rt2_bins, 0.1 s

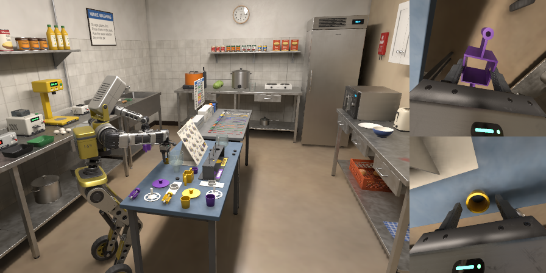R 497 54 40, 0 -1 -100, -72 -69 1, 76. L 440 309 100, 0 0 -100, -86 50 0, 60. Base. Camera -286 -1768 875, 50 80 -32, 84 -54 -2

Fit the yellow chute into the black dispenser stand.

0 128 128 128 130 128 128 171 128 128 128 128 128 128 140 128 128 128
